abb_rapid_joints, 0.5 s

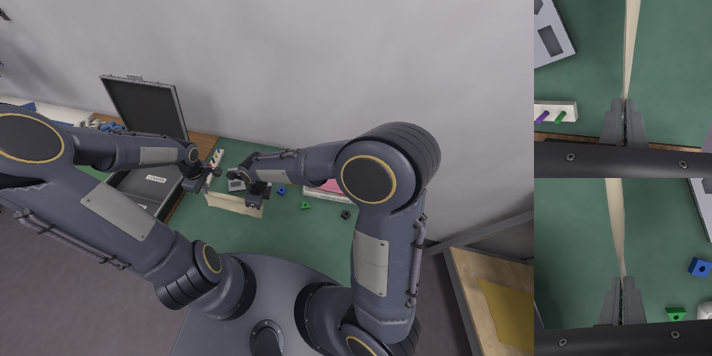R joints -52 49 -1 98 -18 49 -24, 339 124 979, 5 0 -100, 100 -2 5, 2. L joints 40 11 22 122 -34 43 -87, 344 342 978, 4 0 -100, -100 2 -4, 2. Torso joints 573. Base. Head 14 54. Camera 43 20 1576, 57 14 -81, 24 -97 0
T_ROB_R: MoveAbsJ [-52.2,48.7,-1.4,98.0,-18.3,48.8,-24.1], vmax, fine, tool0;
T_ROB_R: g_MoveTo 2.5;
T_ROB_L: MoveAbsJ [40.2,11.3,21.6,122.0,-33.7,43.1,-86.9], vmax, fine, tool0;
T_ROB_L: g_MoveTo 2.5;
Set_torso [572.6];
Set_base [0.0,0.0,0.0];
Set_head [13.9,54.3];

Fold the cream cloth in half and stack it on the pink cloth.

T_ROB_R: MoveAbsJ [-44.5,40.8,-3.9,104.3,-22.2,47.0,-31.9], vmax, fine, tool0;
T_ROB_R: g_MoveTo 0.9;
T_ROB_L: MoveAbsJ [26.8,15.8,24.8,120.4,-38.2,46.0,-67.1], vmax, fine, tool0;
T_ROB_L: g_MoveTo 2.4;
Set_base [0.1,0.0,0.0];
Set_head [14.0,54.2];
